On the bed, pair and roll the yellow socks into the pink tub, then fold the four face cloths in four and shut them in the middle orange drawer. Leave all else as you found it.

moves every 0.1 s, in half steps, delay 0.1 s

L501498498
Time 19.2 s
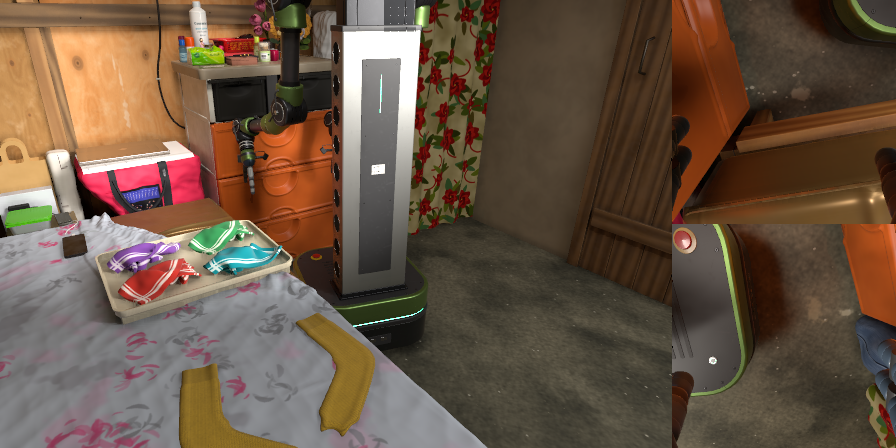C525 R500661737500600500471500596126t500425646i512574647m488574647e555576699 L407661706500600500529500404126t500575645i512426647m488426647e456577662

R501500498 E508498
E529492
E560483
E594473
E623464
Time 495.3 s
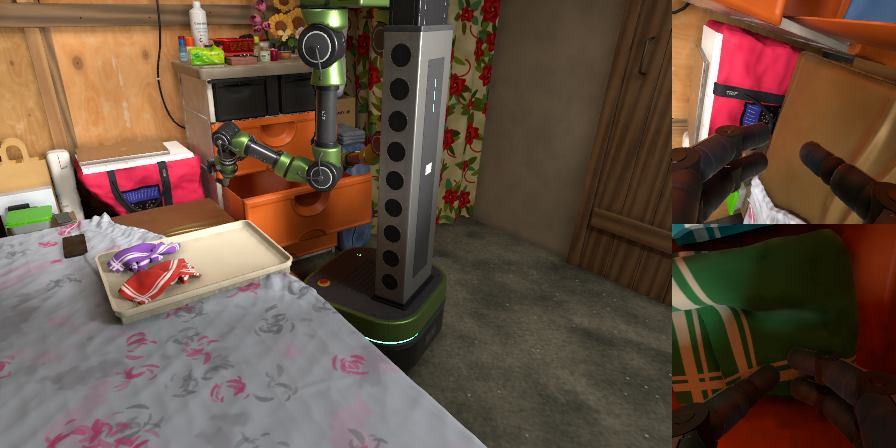C525 R497710744520598494583487555005t500488645i512511646m488511646e547614695 L387633653448551568544585470021t500520645i512482647m488482647e488614601

R500508500
R500508500502500499500
R500508500
R502508499
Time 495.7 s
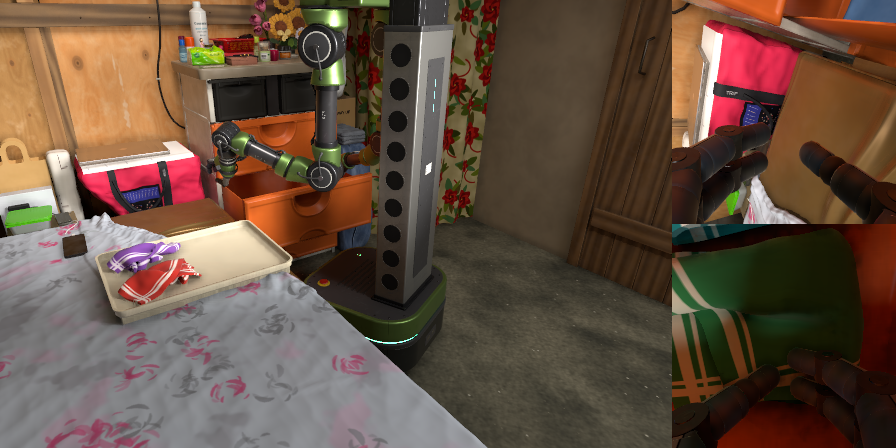C525 R497711744520598495582486555005t500488645i512511646m488511646e546614696 L387633653448551568544585470021t500520645i512482647m488482647e488614601

R502508499
R502506499
R500506500
R500506500
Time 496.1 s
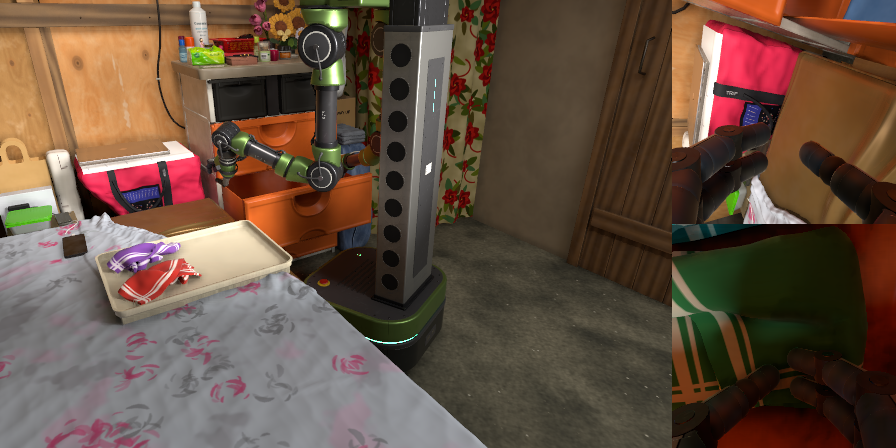C525 R497712744520598495582486555005t500488645i512511646m488511646e546614696 L387633653448551568544585470021t500520645i512482647m488482647e488614601

R500508500
R502508499
R502508499
R502508499
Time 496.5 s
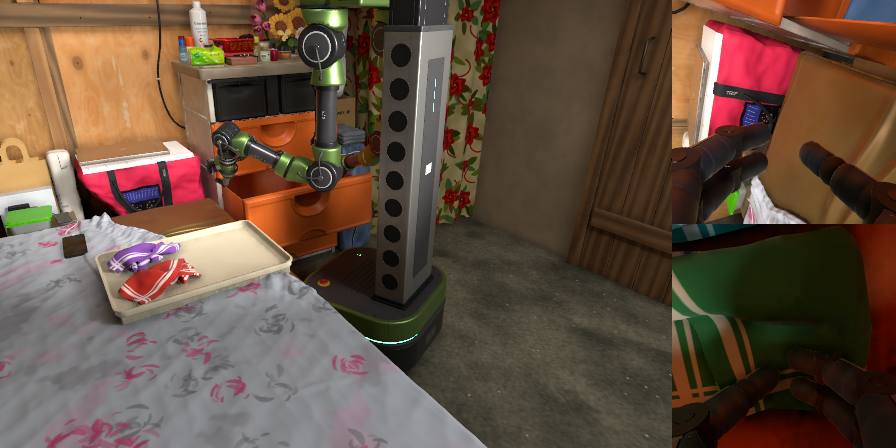C525 R497714744520598495582486555005t500488645i512511646m488511646e545614697 L387633653448551568544585470021t500520645i512482647m488482647e488614601

R500508500
R500508500
R500510500
R500498500
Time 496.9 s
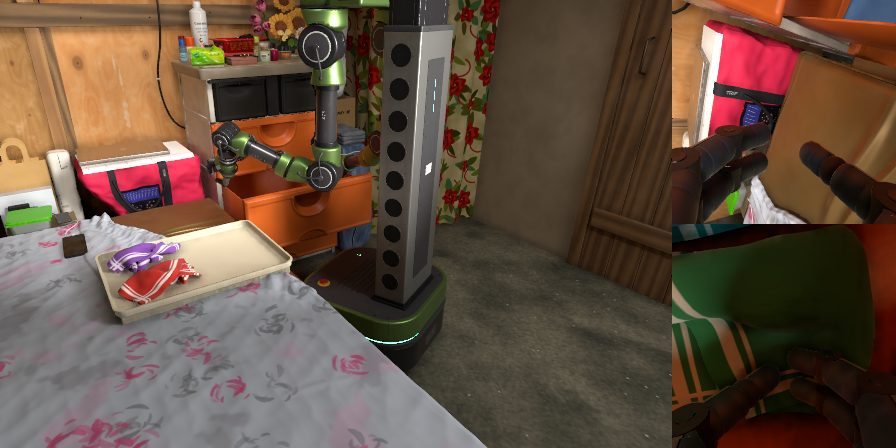C525 R497715744520598495582486555005t500489645i512511646m488511646e545614697 L387633653448551568544585470021t500520645i512482647m488482647e488614601

Rt500499501i500500501
Rt500498501
hold
R502500499
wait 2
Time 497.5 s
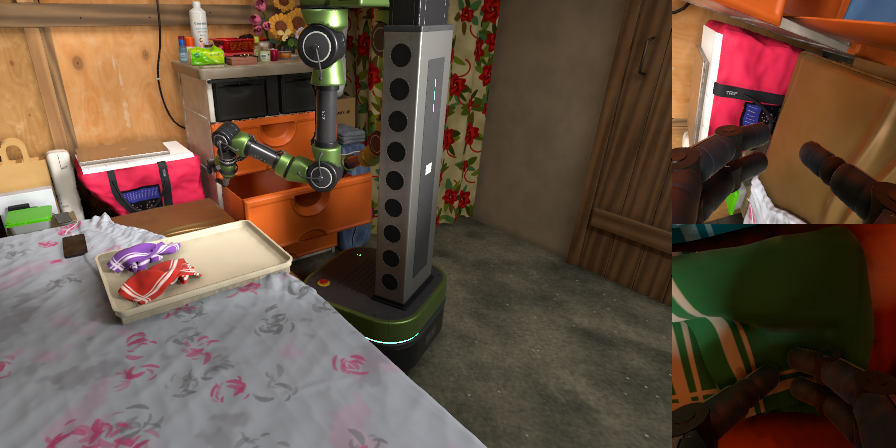C525 R497714744520598495582486555005t500488645i512511647m488511646e545614697 L387633653448551568544585470021t500520645i512482647m488482647e488614601

R499500498
R495500496t500498501
R491500494
R489500491i500500499
R488500489
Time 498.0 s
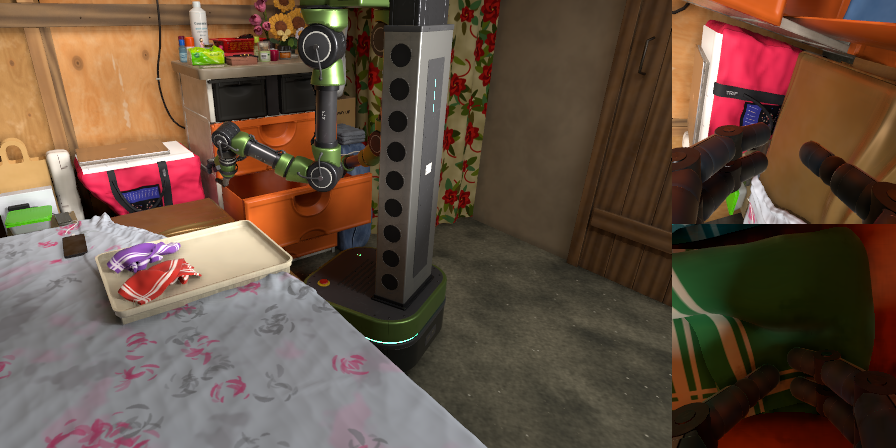C525 R496714744520598495582486555006t500488646i512511647m488511646e545614697 L387633653448551568544585470021t500520645i512482647m488482647e488614601

R486500490498500501500
R486498490
R487498492t500498500
R490498492
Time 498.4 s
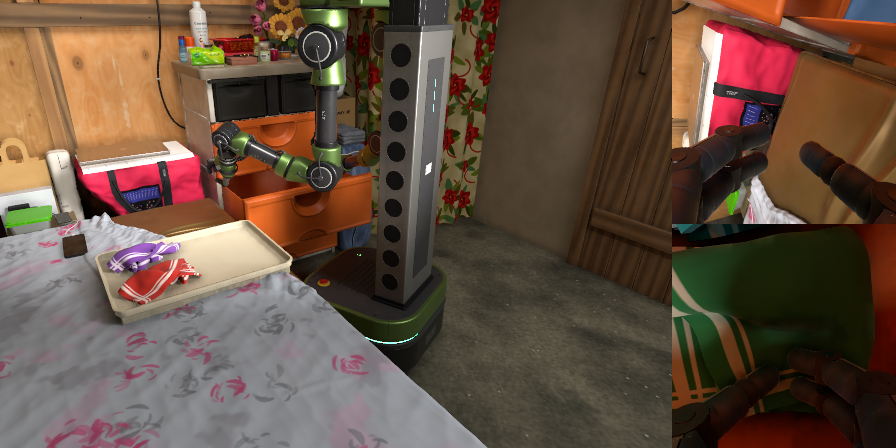C525 R494714742520598494582486555006t500488646i512511646m488511646e545614697 L387633653448551568544585470021t500520645i512482647m488482647e488614601

R492496496
R496486498
R497474499
R497458502
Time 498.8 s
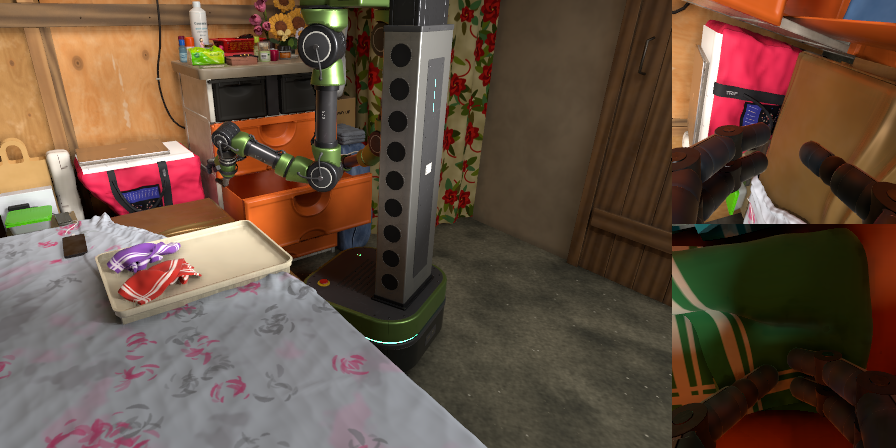C525 R493712742520598494583486555007t500487645i512511646m488511646e545614697 L387633653448552568544585469021t500520645i512482647m488482647e488614601

R497446502499500503500t500501500
R495436503501500509500
R493432504502500513500
R491430508504502517500
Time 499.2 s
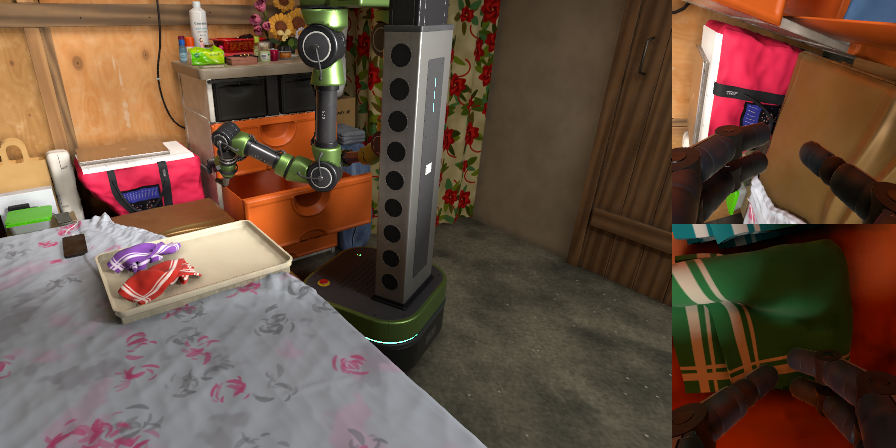C525 R492703742516599495583489555006t500488645i512511646m488511646e548614693 L387633653448551568544585470021t500520645i512482647m488482647e488614601

R489430512504502517500
R486430512502502518500
R483430514502500518500
R482432517503500519500
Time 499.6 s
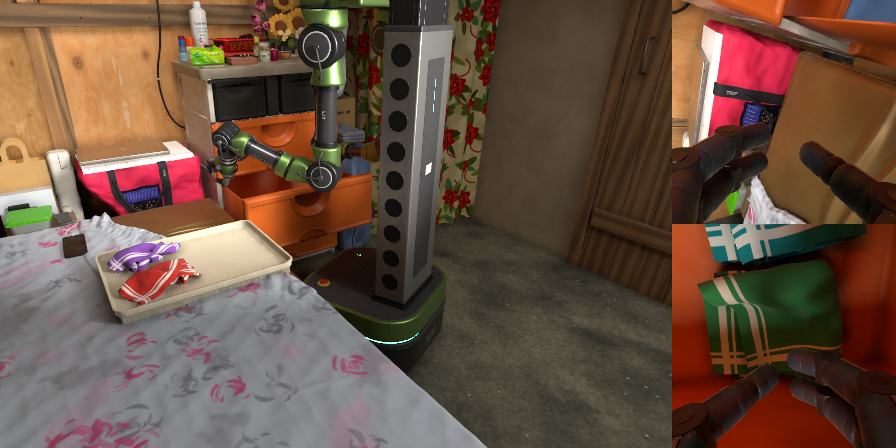C525 R489692744506600496584497554006t500488645i512511646m488511646e551614689 L387633653448551568544585470021t500520645i512482647m488482647e488614601

R481434518505500518500
R481438518504502517500
R481444518503502515500
R484456515502500513500
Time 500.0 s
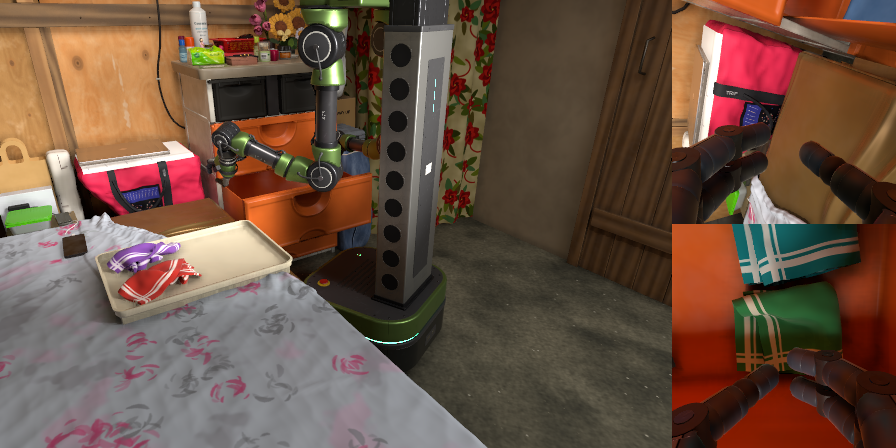C525 R486682747497600498584504553006t500488645i512511646m488511646e552614688 L387633653448551568544585470021t500520645i512482647m488482647e488614601

R486468512
R493480507502500506500
hold
hold
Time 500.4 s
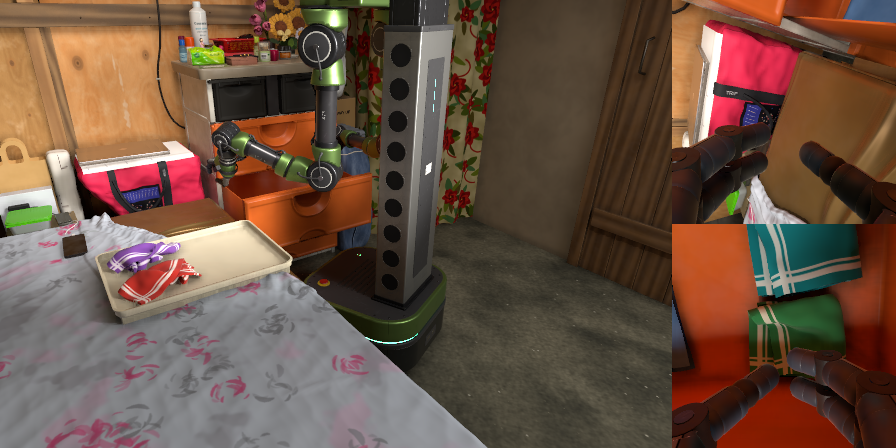C525 R484678749492600499584507554006t500488645i512511646m488511646e552614688 L387633653448551568544585470021t500520645i512482647m488482647e488614601

hold
R494490499503500501500t500497500i500503500m500503500 L496498483497500502500t500503500i500497500m500497500
R488478496505500504500t500489500i500512500m500511500 L491498465494498506500t500508500i500492500m500492500
R479464494509500506500t500485500i500515500m500515500 L483498439491496511500
R473452492511500509500t500488500 L479498421486496514500t500505500
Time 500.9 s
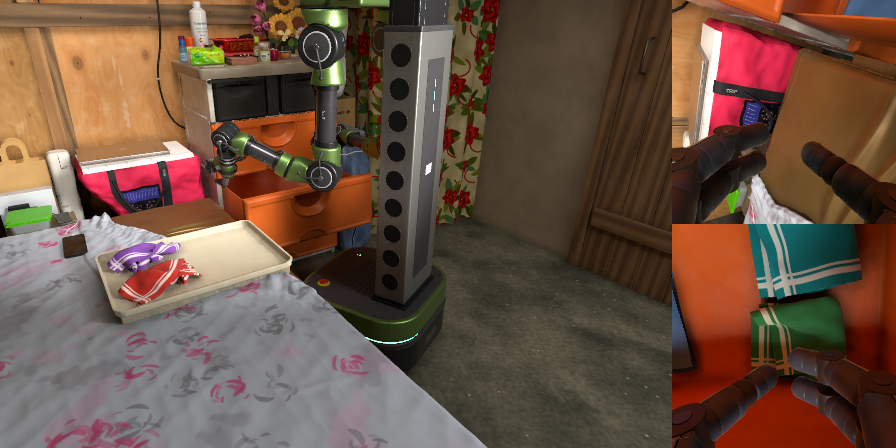C525 R482676748491600501584507554017t500482646i512516646m488516646e552614687 L386633650447552567542585468029t500524645i512478647m488478647e489614601

R466442492515500512500m500507500 L474498402482496517500m500498500
R463436491516500513500 L471498392478494517500
R460432490516498513500 L470498386478494517500
R460430490516498513500 L471498385475494517500
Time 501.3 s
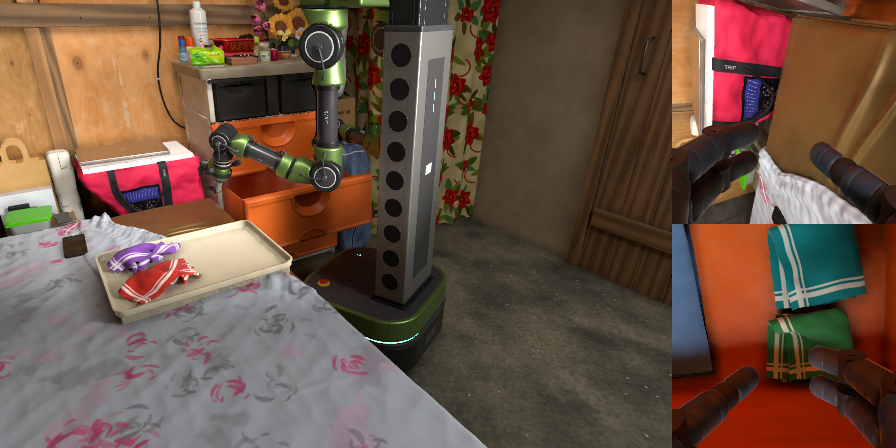C525 R477667747485599509584508554035t500473646i512526646m488526646e555614685 L381633634440553560536585461036t500527645i512474647m488474647e490614601

R459428489516500513500 L473498383474496515500
R457428490516500513500 L473498383473496513500
R458428492518500512500 L475498382473496510500
R458428492518498512500 L476498384472498509500
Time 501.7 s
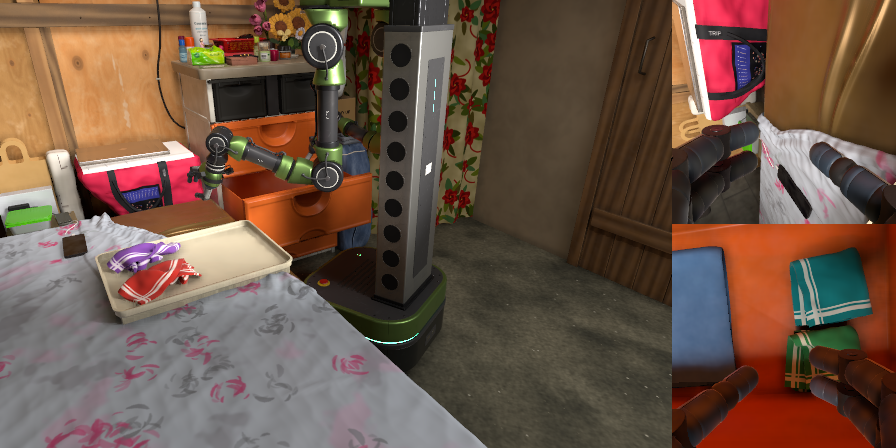C525 R470655746478596517583509555036t500473646i512526646m488526646e557614685 L377633615435556551530581450036t500527645i512474647m488474647e489614601

R463434491520492513500 L480496391473498506500
R469444489525486512500 L481496400474498505500
R478458488528478510500 L487498415478498503500
R485468488530472506500 L488498428481500503500
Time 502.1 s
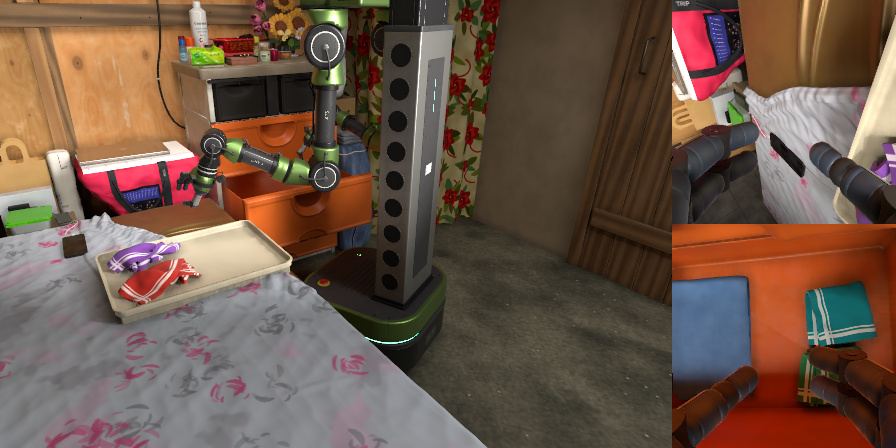C525 R464645745471592527580507560036t500473646i512526646m488526646e558613685 L373633597433560543528574439036t500527645i512474647m488474647e485614601

R491476489532468505500 L492498441482500502500
R493480490533466502500 L492498448484500501500
R495482489534464504500 L494498451486500500500
R494484492533464502500 L495498453486500500500
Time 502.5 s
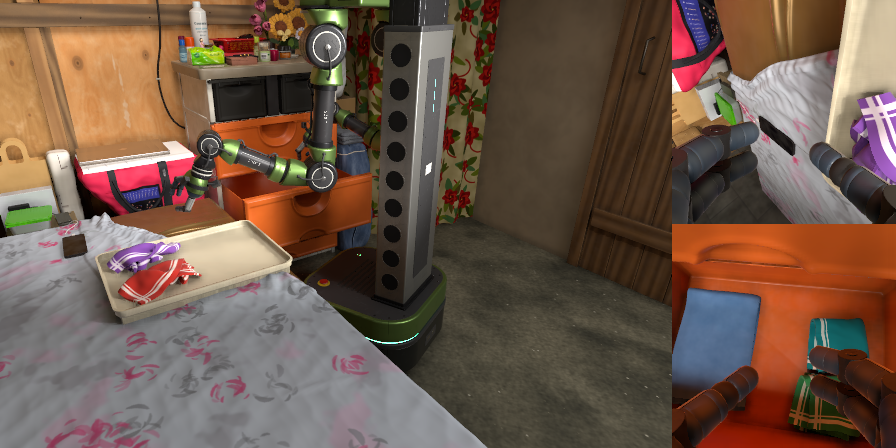C525 R462641743463585537568497574036t500473646i512526646m488526646e561613684 L372633587432564537527568432036t500527645i512474647m488474647e483614600

R496484491534464504500 L494496451486500500500
R493482490533464502500 L493498450484500498500
R492482488533464502500 L493498447484500498500
R492482488533464502500 L494498444485502496500
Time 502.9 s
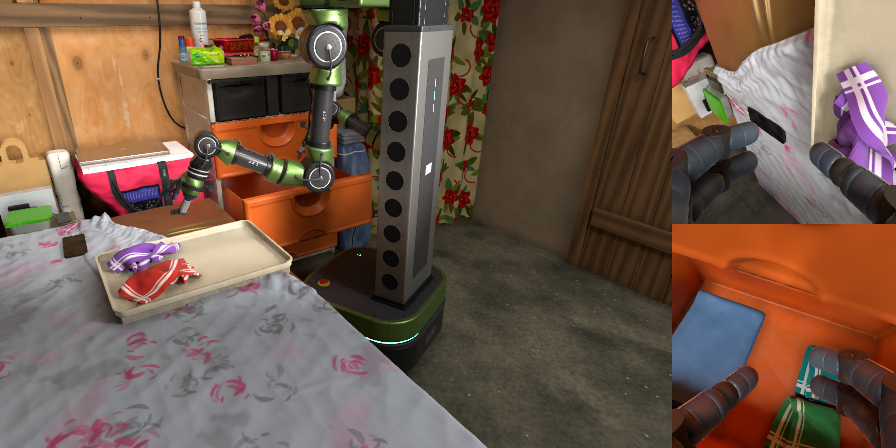C525 R460638742453576544552483584036t500473646i512526646m488526646e563612682 L371633579433567532527562426036t500527645i512474647m488474647e480614599

R495482489533464502500 L494498444485502496500
R495482489531466503500 L495498446486502497500
R496486491523476502500 L498500461489500498500
R497492495513486501500
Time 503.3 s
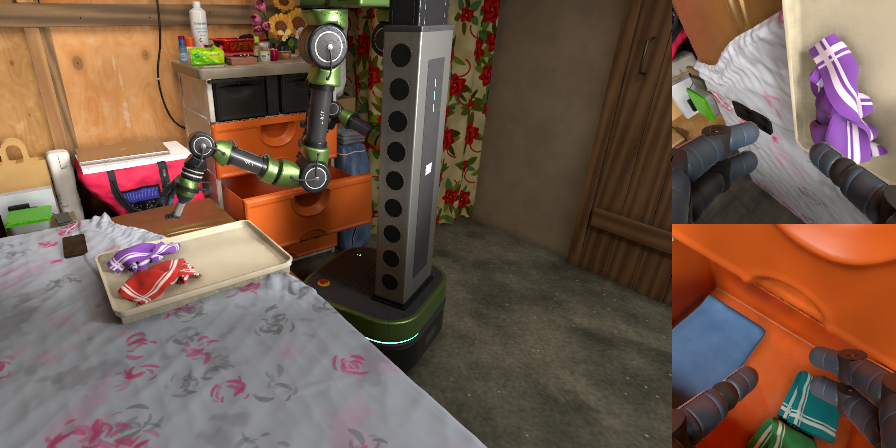C525 R459635740443567547535468588036t500473646i512526646m488526646e566612681 L370633570435571527527556421036t500527645i512474647m488474647e477614597

L500498493497500499500
L502498499
hold
hold
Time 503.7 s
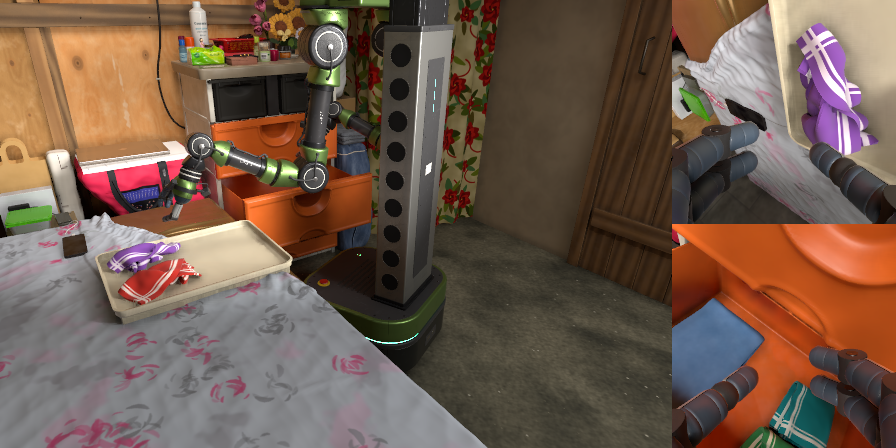C525 R458634740441566547532465588036t500473646i512526646m488526646e566612681 L370633569435572526528554420036t500527645i512474647m488474647e476614597

hold
hold
R504500502
L503498501
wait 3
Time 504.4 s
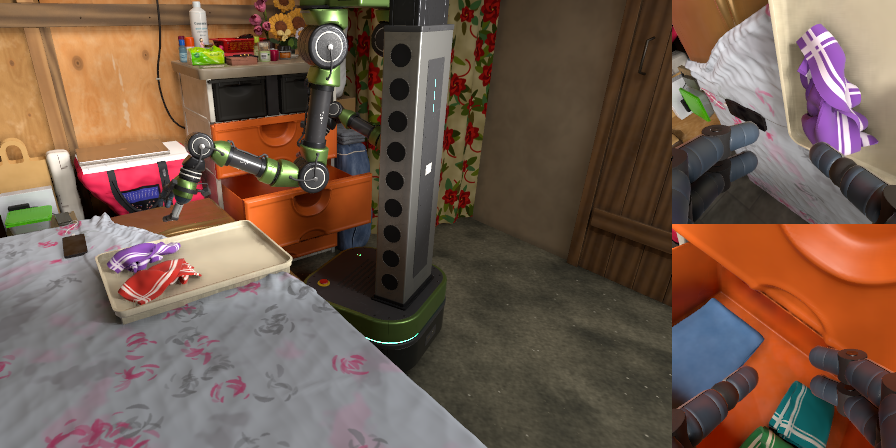C525 R459635740441566547532465588036t500473646i512526646m488526646e566612681 L370633569435572526528554420036t500527645i512474647m488474647e476614597

R498494497511488502500 L501498483494500499500
R494488492521478503500 L497500463491502497500
R494484487528468503500 L495500448488502496500
R494484487533466502500 L496502443487502494500
R494484487533464502500 L495502441486502493500
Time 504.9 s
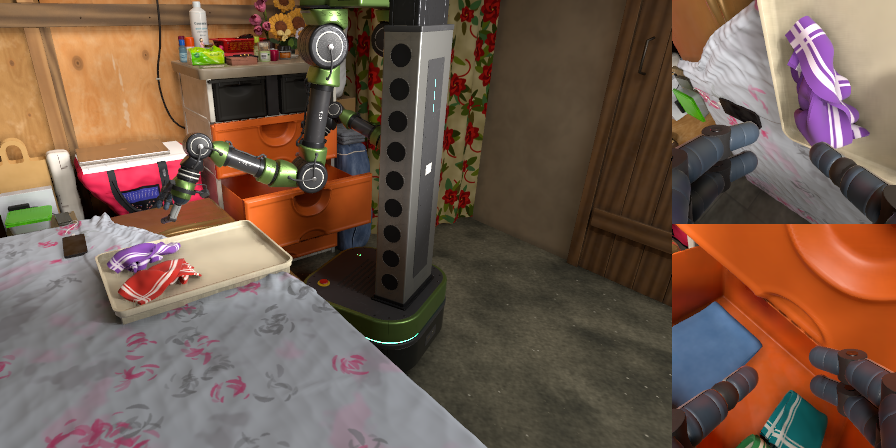C525 R457633739435560546522456587036t500473646i512526646m488526646e567611680 L369633563437574523528550418036t500527645i512474647m488474647e474613595

R492484488533464502500 L496504440486504490500
R492484488533464502500 L496508440487504487500
R492484488533464502500 L497510437487504487500
R494484487533462502500 L498512439487504487500
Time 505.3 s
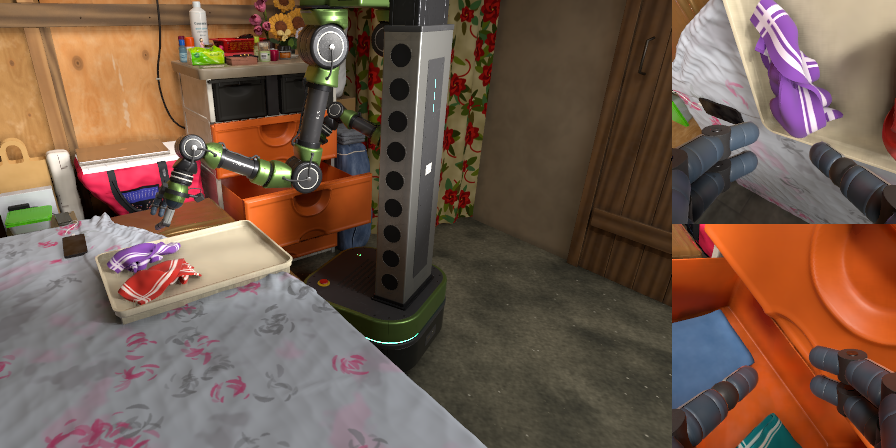C525 R456630737425550543505441580036t500473646i512526646m488526646e568611680 L369634553442579519529542414036t500527645i512474647m488474647e469612592

R494486487533462502500 L498514439485504488500
R494486487532462501500 L498514439487504487500
R494488484530464502500 L498514439487504484500
R493486483530464502500 L498516439491504482500
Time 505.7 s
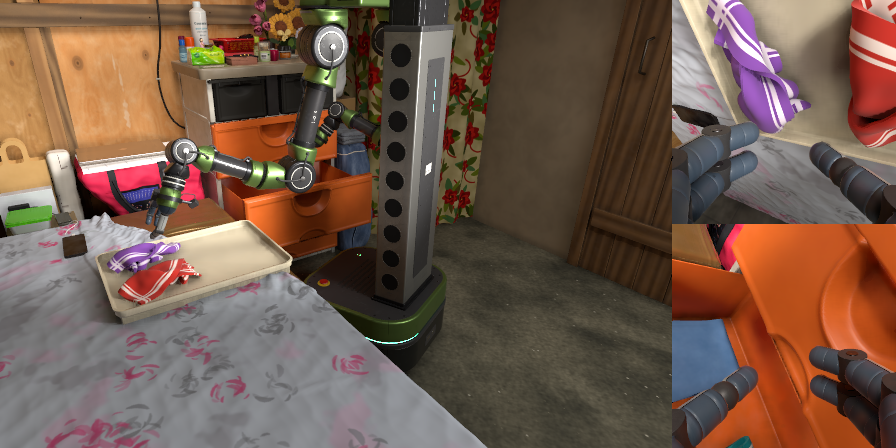C525 R454628734416542534490427568036t500473646i512526646m488526646e568611679 L368637543448584514529533410036t500527645i512474647m488474647e464611589

R493488483531464503500 L498516439491504482500
R494488484531462503500 L498518439492506481500
R496488483531462503500 L501518440491506479500
R496488483530462502500 L500518438491506479500
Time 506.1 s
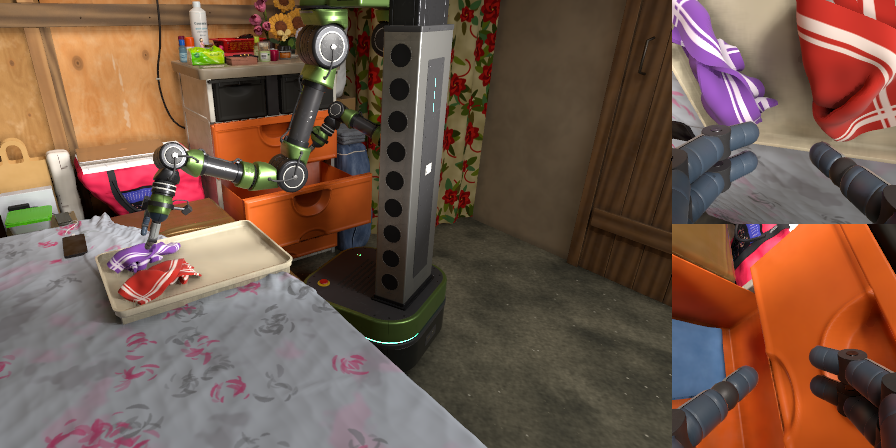C525 R453626731409536523479416551036t500473646i512526646m488526646e568611679 L368640533457590512529526408036t500527645i512474647m488474647e458608584

R495488482532462501500 L501518440493506478500
R495488482532462501500 L499520441496506476500
R495488482530462502500 L499520441498508472500
R497490481530462502500 L501520440500508471500
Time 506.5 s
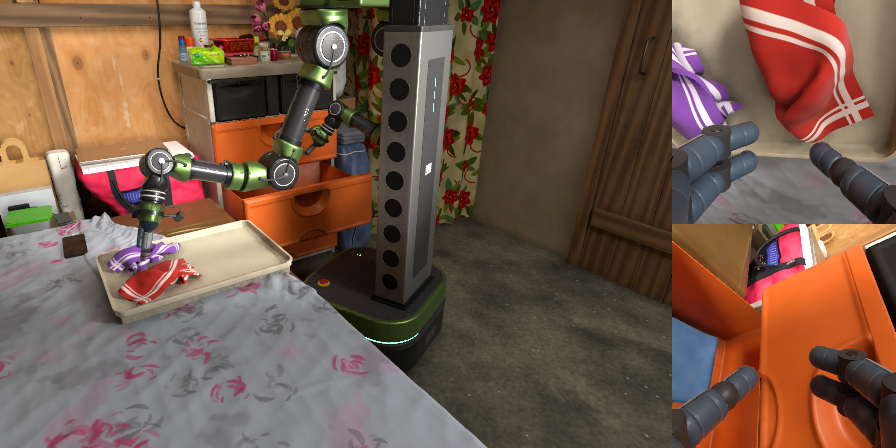C525 R452624728406533509471409530036t500473646i512526646m488526646e567611680 L368644523470595511529520406036t500527645i512474647m488474647e451604578

R497490481528462503500 L501518440502508470500
R497492481528464503500 L501518444501508473500
R497492481526466502500 L502516448501508473500
R499494484523472502500 L503516457500506478500
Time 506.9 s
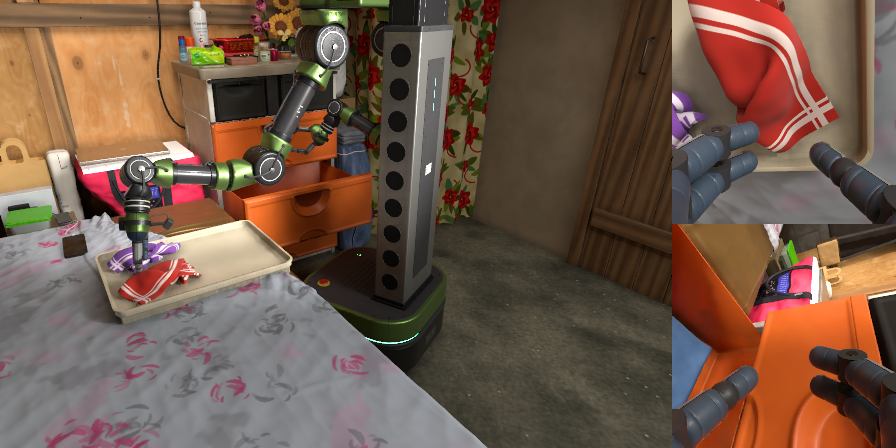C525 R451622724405531494469405509036t500473646i512526646m488526646e565612681 L368648514486598513527516405036t500527645i512474647m488474647e442596570

R501494487517478501500 L501510466501504483500
R502496492513486501500 L501506480501502490500
R502496496506492501500
R502498499
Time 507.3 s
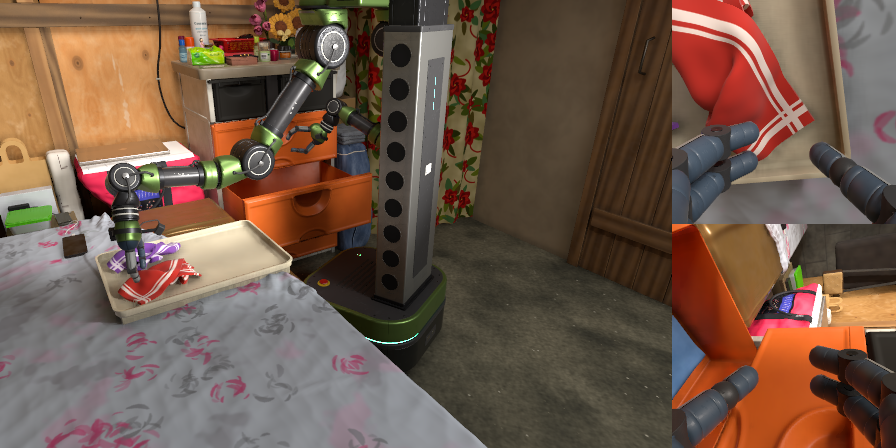C525 R451622722406531485469405496036t500473646i512526646m488526646e565612682 L368650509496599514527514405036t500527645i512474647m488474647e437592566

L502498499
hold
hold
L503504501497502499500
L503514501
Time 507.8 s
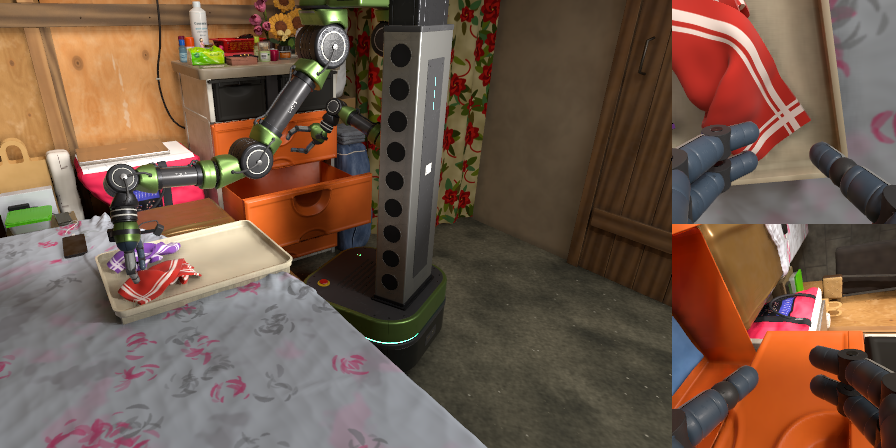C525 R451622722406531485469405495036t500473646i512526646m488526646e565612682 L369650508496599513526514405036t500527645i512474647m488474647e437592566

L503528501496502501500
L500540500494502499500
L500548500494502499500
L499550498494502499500
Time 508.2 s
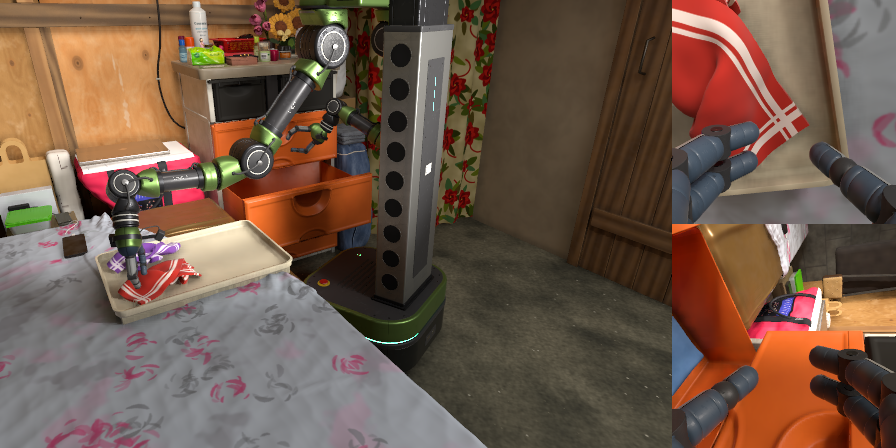C525 R451622722406531485469405495036t500473646i512526646m488526646e565612682 L368656508497599511525511404036t500527645i512474647m488474647e437592567

L502542499494502499500
L502532499
L502526499
L502524499498500501500
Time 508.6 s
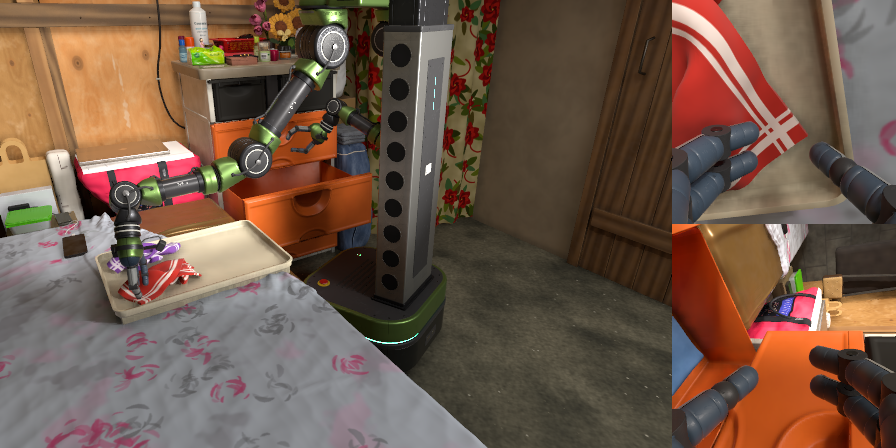C525 R451622722406531485469405495036t500473646i512526646m488526646e565612682 L369663508498600509525509403036t500527645i512474647m488474647e436591567

L500522500
L501522502498500501500
L501522502
L503522501
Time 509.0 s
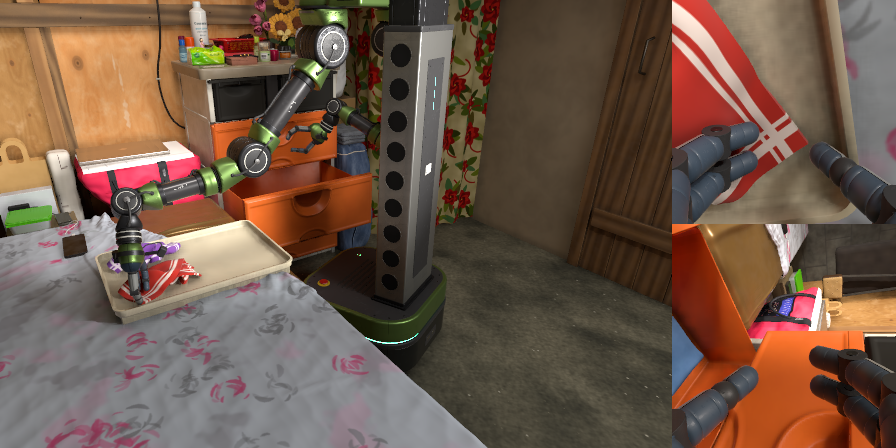C525 R451622722406531485469405495036t500473646i512526646m488526646e565612682 L368667508498600508525508403036t500527645i512474647m488474647e436591567

hold
hold
hold
hold
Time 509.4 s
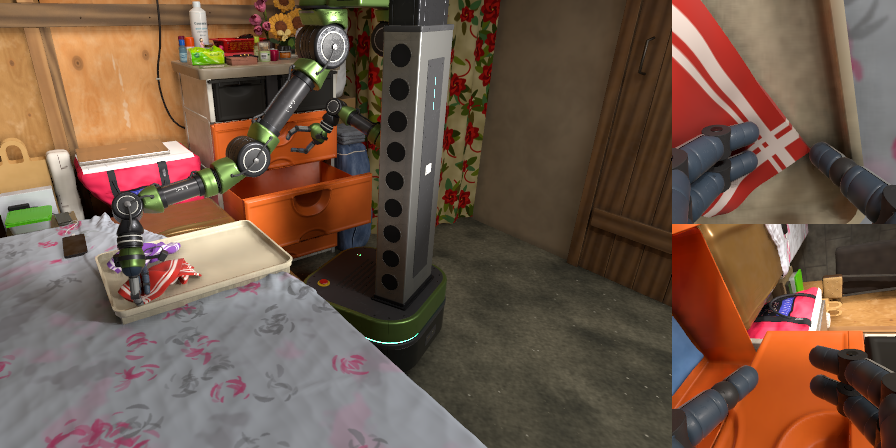C525 R451622722406531485469405495036t500473646i512526646m488526646e565612682 L368669508498600508525508403036t500527645i512474647m488474647e435590567

hold
L501500502
L501502502
hold
hold
L501502502
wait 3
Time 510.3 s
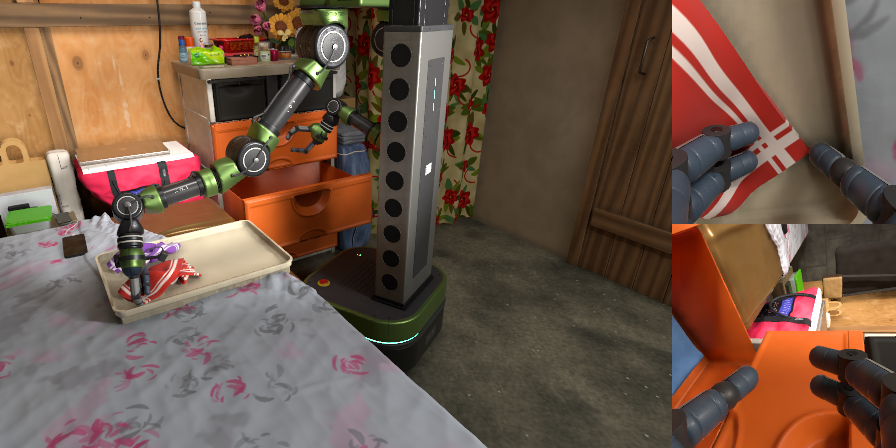C525 R451622722406531485469405495036t500473646i512526646m488526646e565612682 L368669508498600508525508403036t500527645i512474647m488474647e435590567

L501502502503500501500t500496500i500505500m500505500
L501502502506500501500
L501502504508500502500m500505500
L502502506t500496500i500505500m500505500
L500502507508500502500t500496500i500505500m500505500
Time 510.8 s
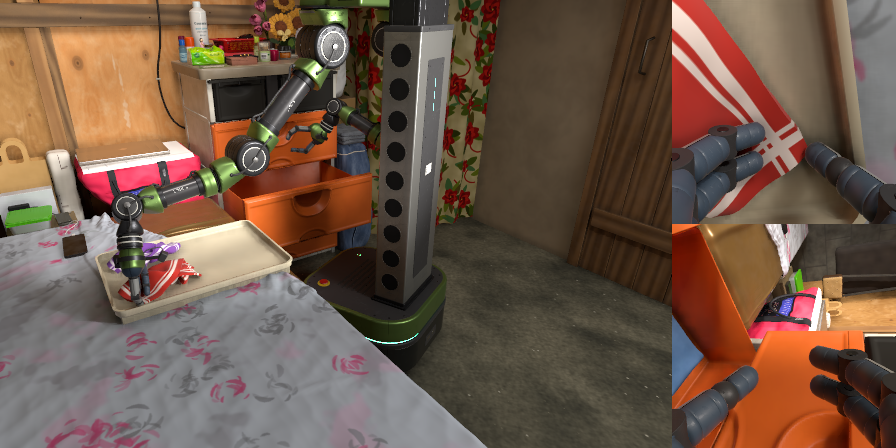C525 R451622722406531485469405495036t500473646i512526646m488526646e565612682 L368669508497599510525511404027t500523645i512479647m488479647e435590566

L500502507i500505500m500505500
L500502507508500502500t500496501i500505500m500505500
L501502509i500505500m500505500
L501502509508500502500t500497501i500505500m500505500
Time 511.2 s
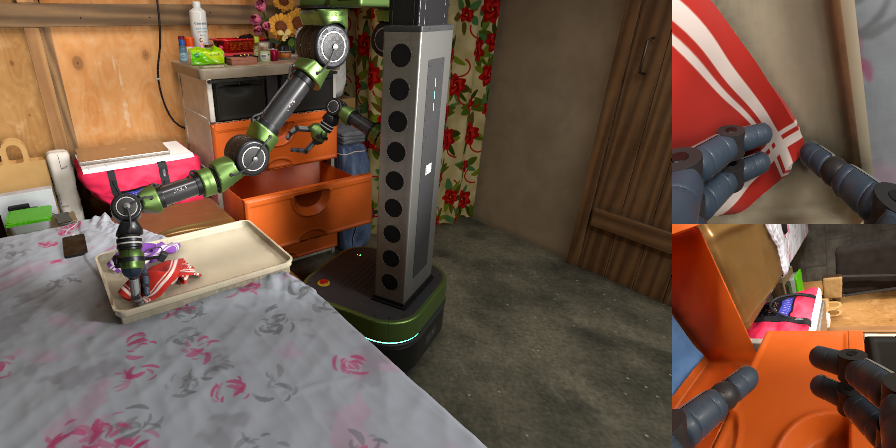C525 R451622722406531485469405495036t500473646i512526646m488526646e565612682 L368669509497599514525514404017t500519645i512485647m488485647e435589565

L503504508508500502500t500496500i500505500m500505500
L503504508508500502500t500495500i500505500m500505500
L501502509507500503500i500505500m500505500
L501502509507500503500t500496501i500505500m500505500
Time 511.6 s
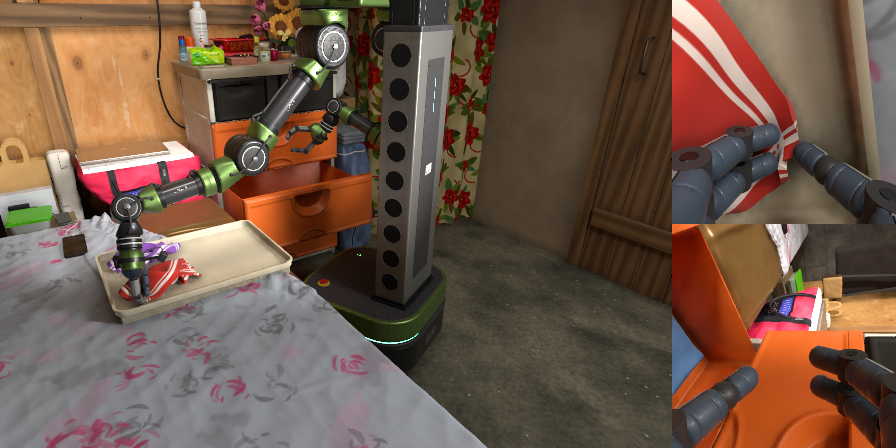C525 R451622722406531485469405495036t500473646i512526646m488526646e565612682 L368669510496598517524518405007t500513645i512490647m488490647e435589565

L500502507507500503500t500496501i500505500m500505500
L502502506i500505500m500506500
L502504506504500499500t500494500i500506500m500506500
L502504503t500499499i500507499m500507499
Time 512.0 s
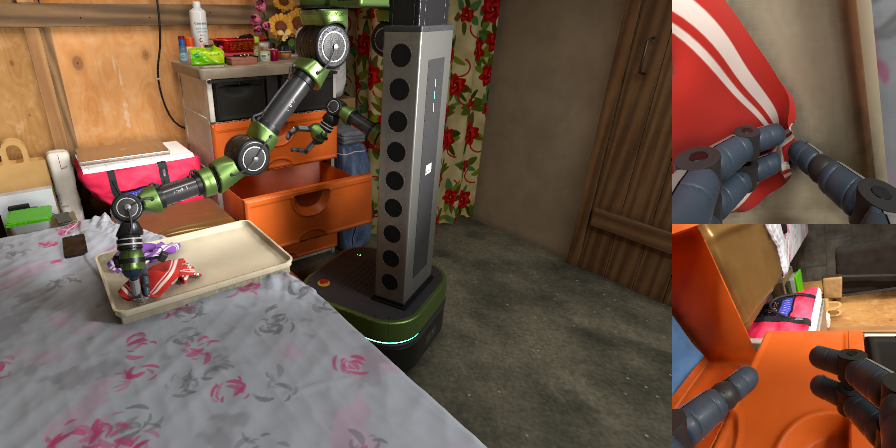C525 R451622722406531485469405495036t500473646i512526646m488526646e565612682 L367669511494598519524520405002t500512647i512493648m488493648e435589564

L502504503t500493497i500506497m500507497
Lt500481491i500515493m500516492
Lt500472485i500521488m500523488
Lt500469482i500524487m500525486
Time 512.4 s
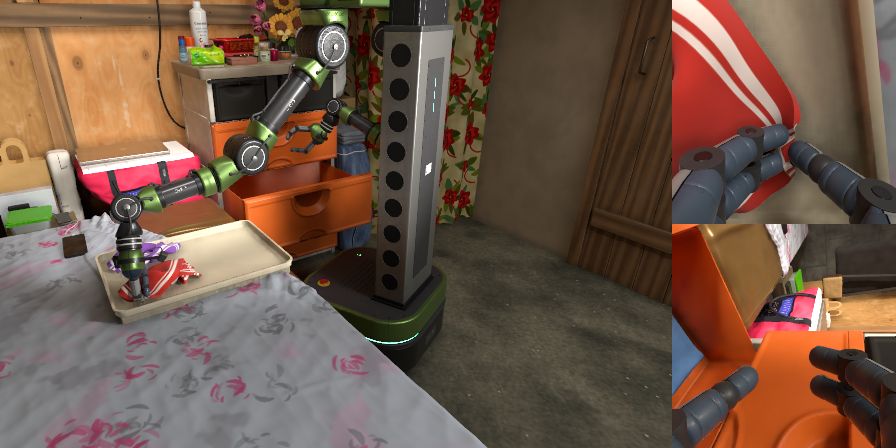C525 R451622722406531485469405495036t500473646i512526646m488526646e565612682 L367669511495598520524521405000t500511646i512495647m488494648e434588564

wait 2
L501498502t500471483
L501498502497500499500t500476486i500518489m500520489
L502496503496500501500t500493495i500501496m500502496
L503496505494500499500t500515500i500481501m500484499
